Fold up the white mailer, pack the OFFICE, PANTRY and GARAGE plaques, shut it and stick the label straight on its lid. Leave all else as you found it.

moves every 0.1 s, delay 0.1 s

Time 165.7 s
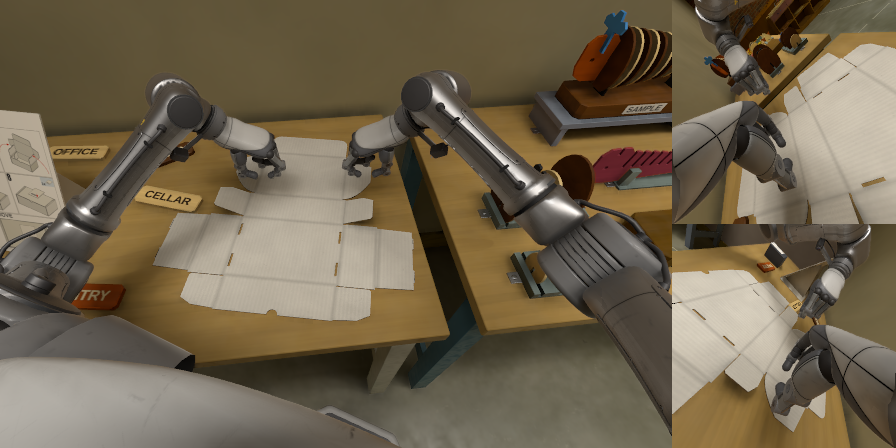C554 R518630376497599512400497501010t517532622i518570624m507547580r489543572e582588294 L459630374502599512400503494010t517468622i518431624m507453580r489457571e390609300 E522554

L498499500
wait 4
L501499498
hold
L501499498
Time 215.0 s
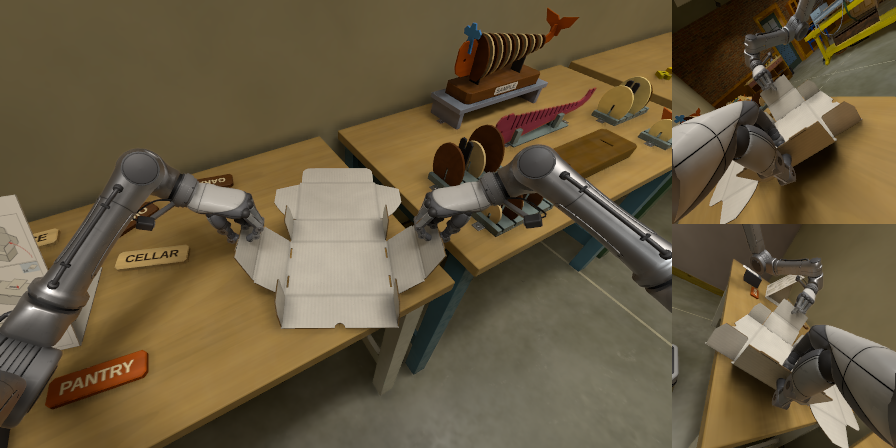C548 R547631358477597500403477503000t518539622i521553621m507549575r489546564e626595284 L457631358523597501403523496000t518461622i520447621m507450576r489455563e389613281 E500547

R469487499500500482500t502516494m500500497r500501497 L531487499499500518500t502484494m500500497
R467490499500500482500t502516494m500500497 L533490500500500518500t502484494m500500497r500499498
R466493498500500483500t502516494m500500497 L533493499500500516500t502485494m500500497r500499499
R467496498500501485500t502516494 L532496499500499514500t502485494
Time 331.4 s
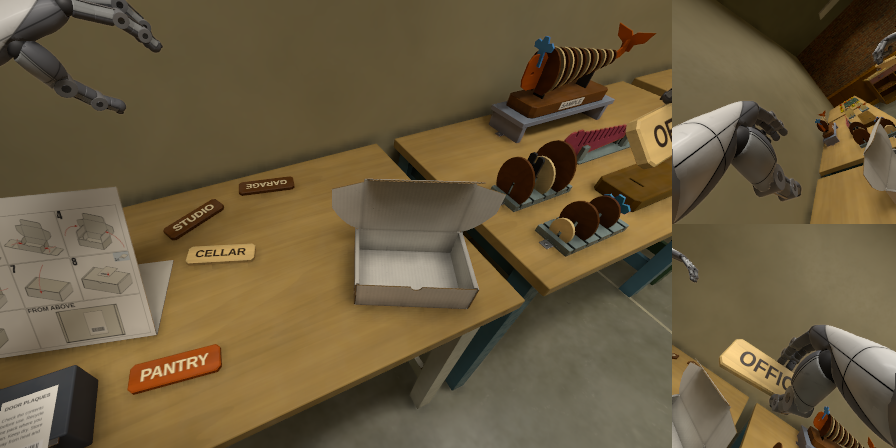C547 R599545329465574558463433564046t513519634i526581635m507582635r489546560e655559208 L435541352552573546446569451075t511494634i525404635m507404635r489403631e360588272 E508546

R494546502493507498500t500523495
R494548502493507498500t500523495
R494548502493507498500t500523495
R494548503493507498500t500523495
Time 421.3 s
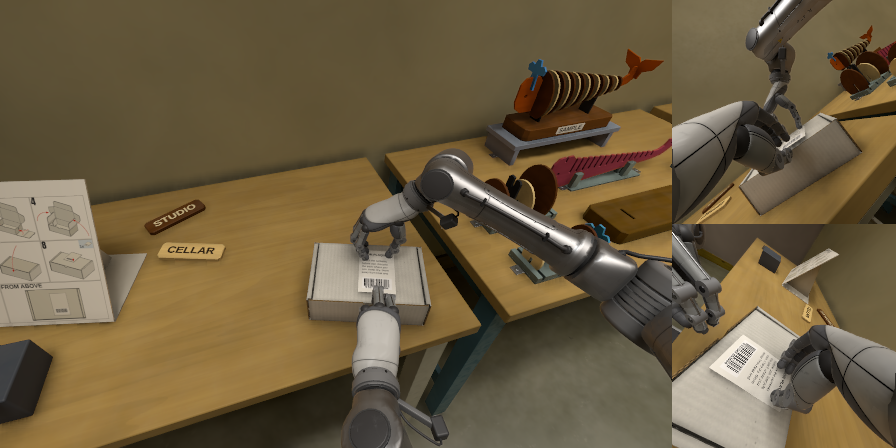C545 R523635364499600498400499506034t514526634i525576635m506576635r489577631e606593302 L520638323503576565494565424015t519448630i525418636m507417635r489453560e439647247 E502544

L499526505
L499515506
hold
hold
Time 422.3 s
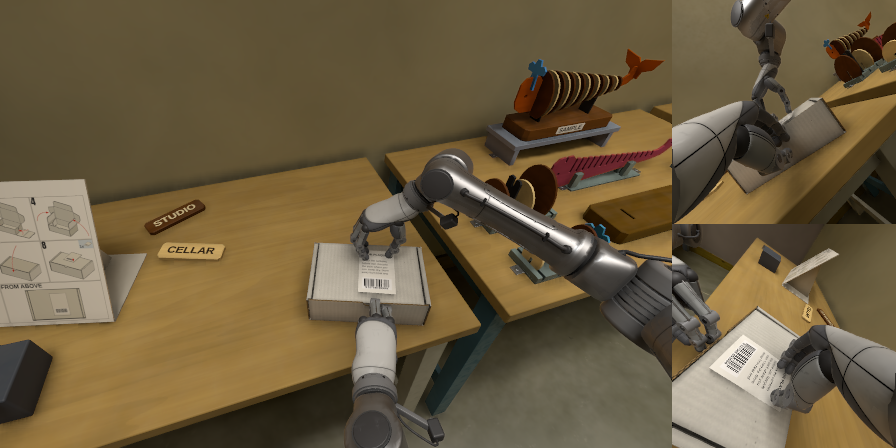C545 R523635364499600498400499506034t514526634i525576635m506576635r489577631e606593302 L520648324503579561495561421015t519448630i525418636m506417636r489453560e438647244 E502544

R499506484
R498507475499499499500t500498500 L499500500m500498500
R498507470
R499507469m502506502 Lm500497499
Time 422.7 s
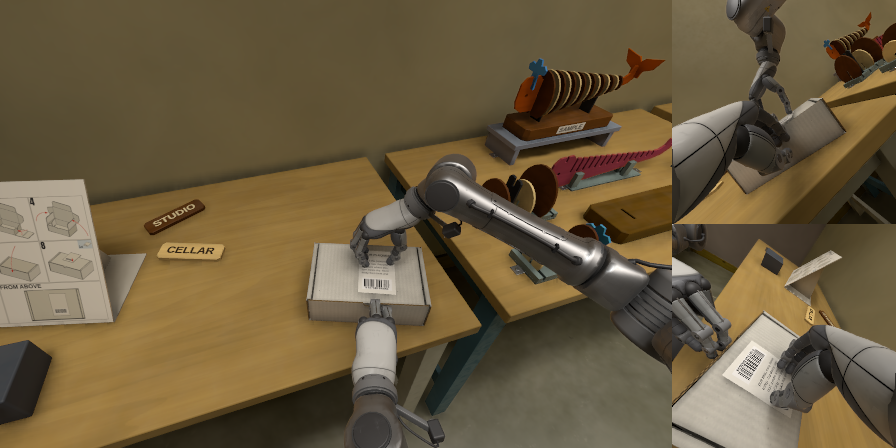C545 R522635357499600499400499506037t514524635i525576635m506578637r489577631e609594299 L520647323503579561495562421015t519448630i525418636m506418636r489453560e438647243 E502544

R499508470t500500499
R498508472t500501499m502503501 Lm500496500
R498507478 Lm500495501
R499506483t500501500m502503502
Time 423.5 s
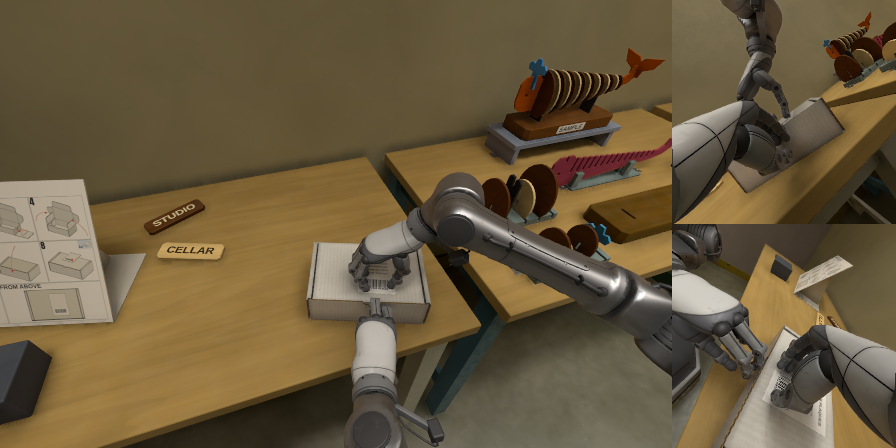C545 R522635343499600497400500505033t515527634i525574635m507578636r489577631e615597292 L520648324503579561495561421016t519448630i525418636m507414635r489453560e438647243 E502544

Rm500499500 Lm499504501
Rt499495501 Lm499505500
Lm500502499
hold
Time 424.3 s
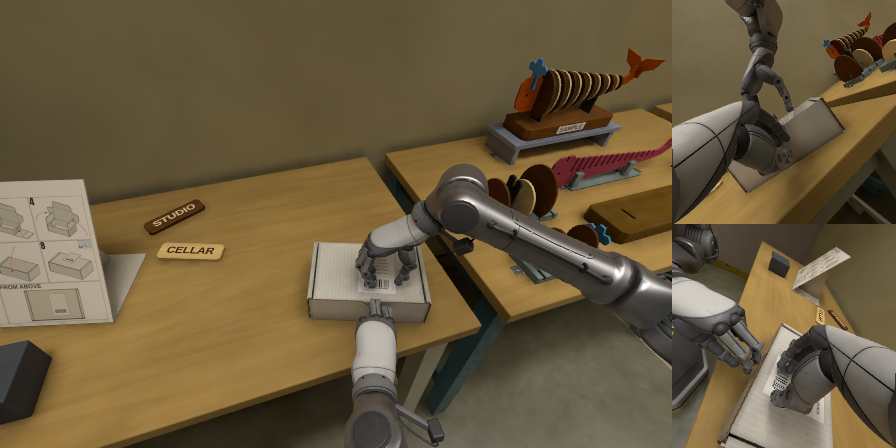C545 R526633345503599490401504510034t514525634i525576635m507576635r489577631e616594294 L520648323503579561495561421015t519448630i525418636m506417636r489453560e438647243 E502544

R504501539
R499507527
R499509510
R499505496
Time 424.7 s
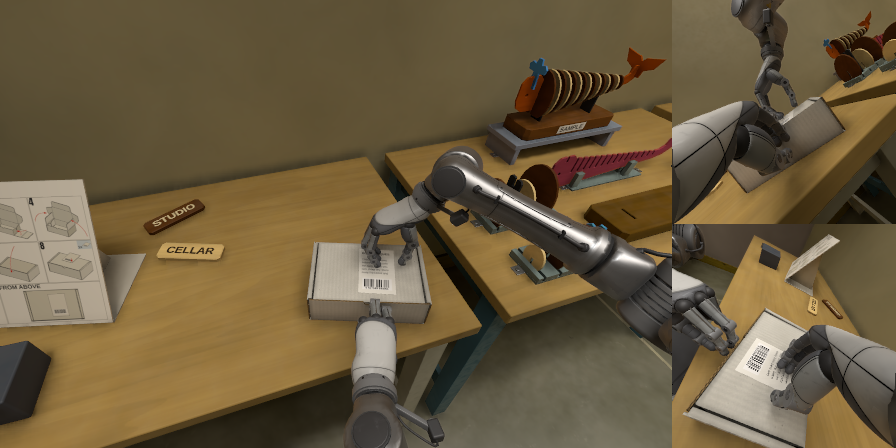C545 R529635358504599486401506511034t514525634i525576635m507575635r489577631e610591300 L520648323503579561495561421015t519448630i525418636m506417635r489453560e438647242 E502544

R499504485
R499505476m500502501
R498505472
R498505471 Lm500499500
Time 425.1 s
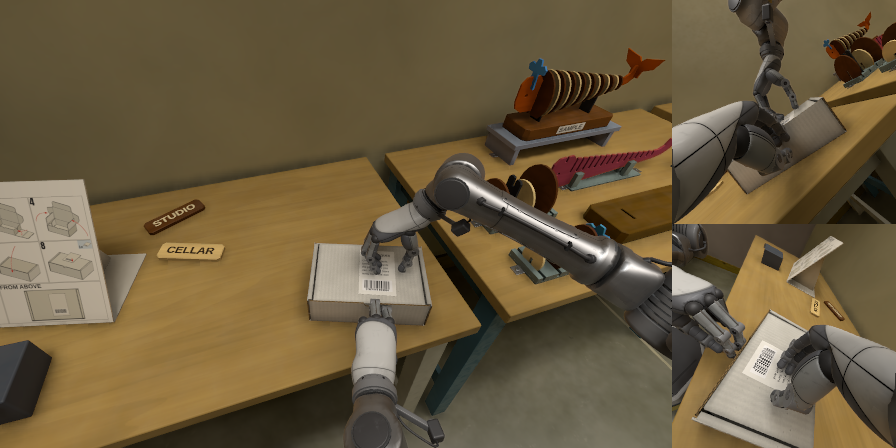C545 R528635352504599488401505511033t514525634i525576635m506574634r488576631e612592298 L520648323503579561495561421014t519448630i525418636m506418635r489453560e438647243 E502544

R498504474m500504502 Lm500498500
R499504479
R499498486m500505502r500502500 L499500499m500497500
R499488493m501505503 L499500496e498499502
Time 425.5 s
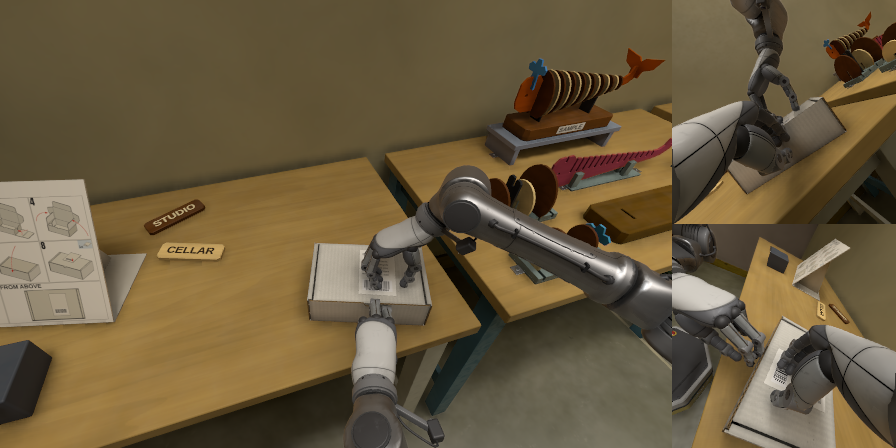C545 R528635344504599488401505511034t514525634i525576635m506574634r488576631e616594294 L520648323503579561495561421015t519448630i525418636m506417635r489453560e438647243 E502544

R499484497m501504502r500501500 L499499495
R499489498m500499499r500499500 Lm500500501
Rm500497498 Lm500502500
R499499499
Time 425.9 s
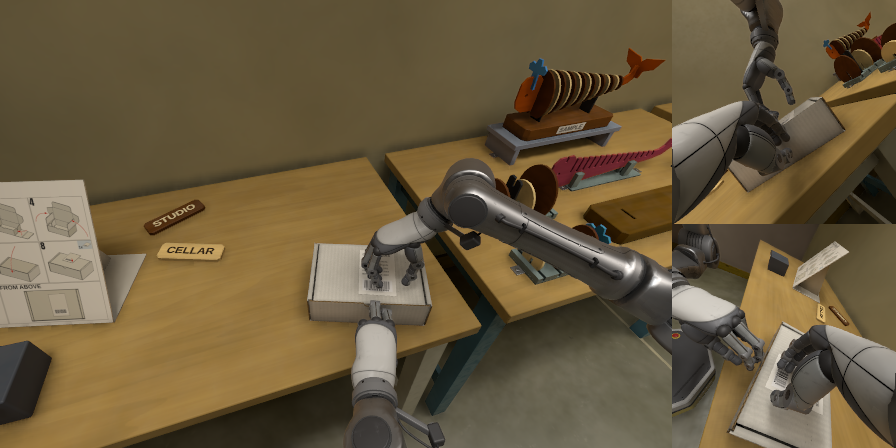C545 R528631342504599487401506511035t514525634i525576635m507578636r488577631e617592294 L520648322503579561495561421016t519448630i525418636m506415636r489453560e438647243 E502544

Rm500499500
hold
hold
L499499498
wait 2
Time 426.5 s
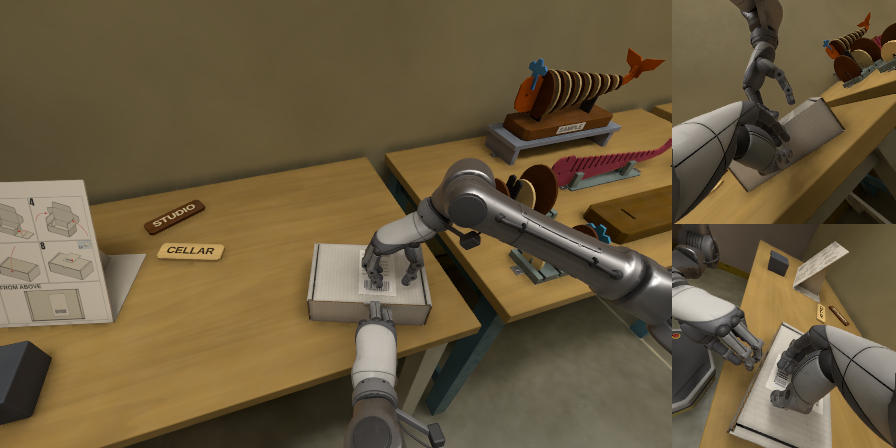C545 R528631343504599487401506511035t514525634i525576635m507576635r488577631e617592294 L520648322503579561495561421015t519448630i525418636m506417635r489453560e438647243 E502544

hold
R499490499t499496500i500504500m500504500r500504500 L490497495t495527504i501506500m500507500r500504511
R501480498t499493500i500507500m500507500r500508500 L481492491t495530504i501503500m500503500
R510472495t498490500i500510500m500510500r500510500 L472481491t495528502i500498500m500498500r500502507
R521470491t498490500i500510500m500510500r500510500 L467471494t497517500i500492500m500492500r500500502e479499498
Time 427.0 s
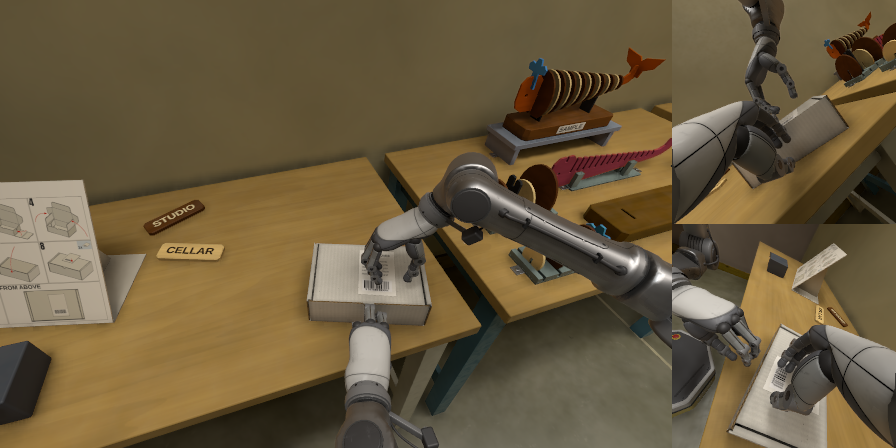C545 R528627342504599487401506511042t514522634i525580635m507580635r488581631e618590294 L516646320504579561495561421031t515469634i526421636m506421635r489457569e434647240 E502544

R529470488t498489500i500511500m500511500r500510500 L467465497t498512500i500490500m500490500e481498502
R533473487t498490500i500510500m500510500r500510500 L469464500t498511500i500489500m500490500e485498504
R535475486 L468463501t498510500i500490500m500490500e487497506
R535476486 L467464501e486497507
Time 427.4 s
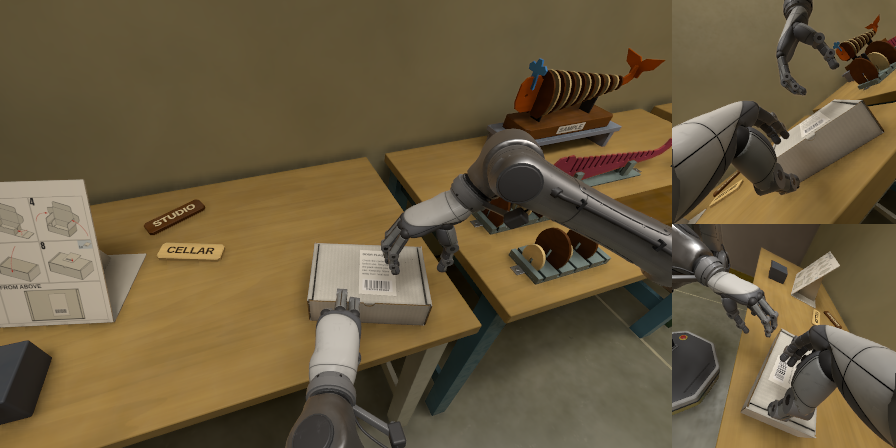C545 R540615338504599488401506511069t512508634i525594635m507594635r488594631e628582289 L503633319504579561495561421062t512488634i526410636m506410635r489457571e426646240 E502544

R534475486 L462472501e478495504
R532476487 L457482501e467493499
R526480489 L453494501e456489491
R519485492 L453502501e451485486
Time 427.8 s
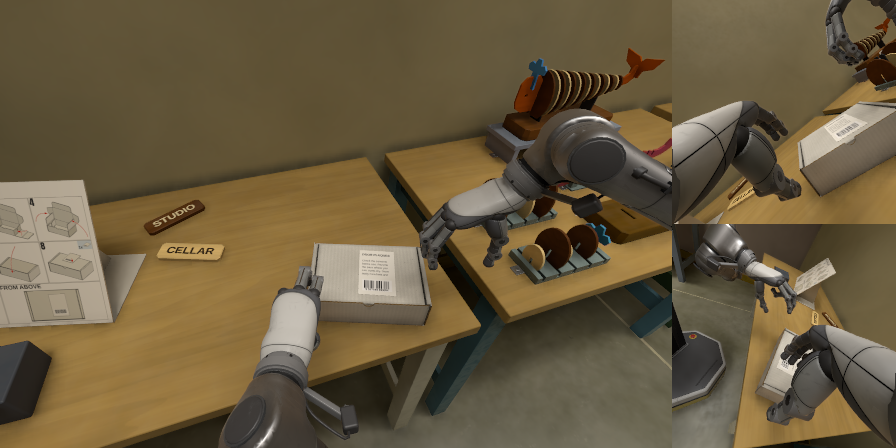C545 R554605333504599488401505511075t511505634i525596635m507597635r488597631e638573280 L487621320504579561495561421075t511495634i526404636m506403635r489457571e416644241 E502544

R510492495 L461505501e457485486
L472504501e469487489
L486502500
L495500499
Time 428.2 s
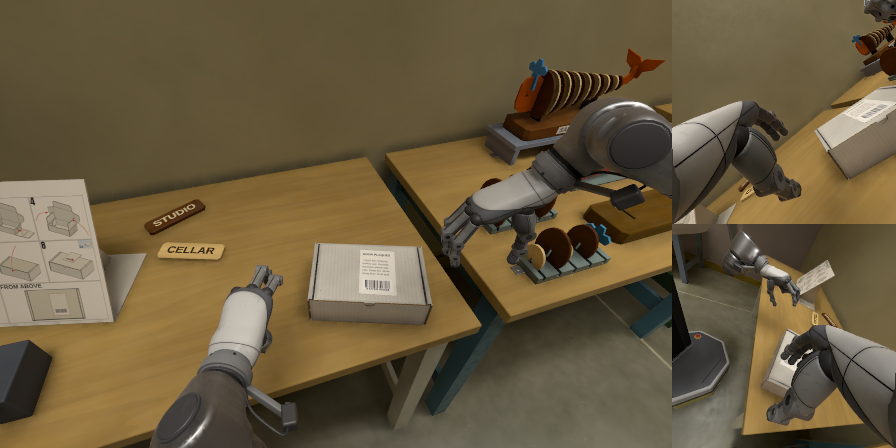C545 R560601331504599487401506511075t511505634i525596635m507597635r488597631e642569276 L471622321504579561495561421075t511495634i526404636m506403635r489457571e398638236 E502544

hold
R499499499
hold
hold
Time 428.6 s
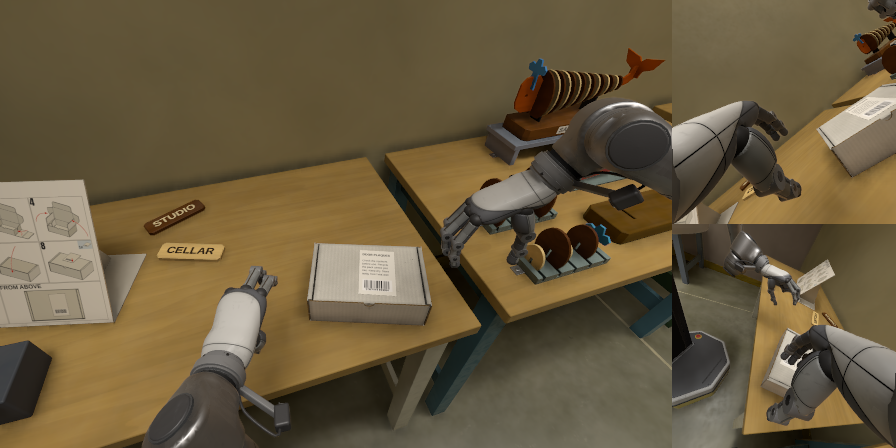C545 R560601331504599487401506511075t511505634i525596635m507597635r488597631e641569276 L470623321503579561495561421075t511495634i526404636m506403635r489457571e397637235 E502544

hold
hold
hold
hold
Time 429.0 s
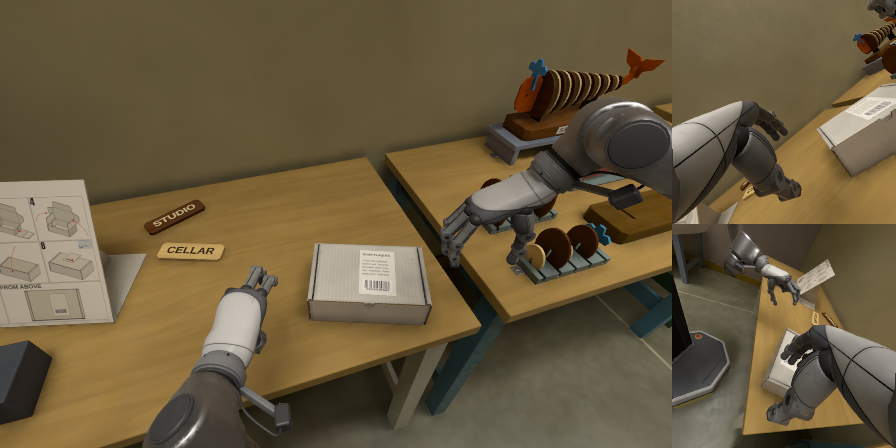C545 R560601331505599487401506511075t511505634i525596635m507597635r488597631e641570276 L470623321503579561495561421075t511495634i526404636m506403635r489457571e397637235 E502544

hold
hold
hold
hold
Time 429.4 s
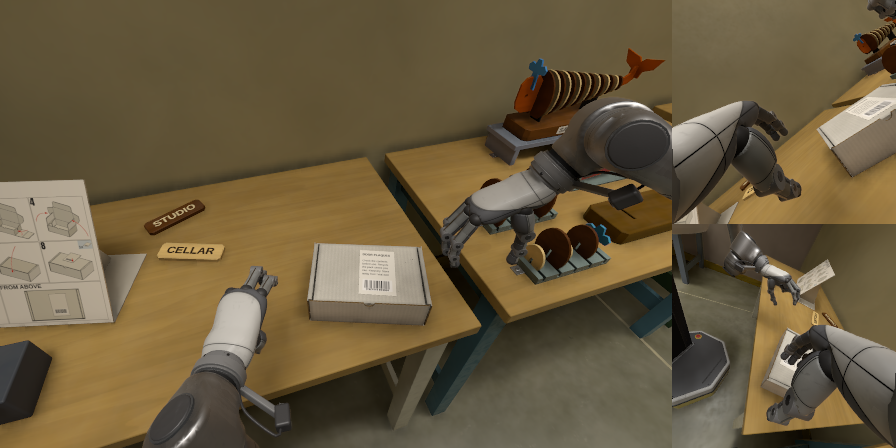C545 R560601331504599487401506511075t511505634i525596635m507597635r488597631e641570276 L470623321503579561495561421075t511495634i526404636m506403635r489457571e397637235 E502544

done
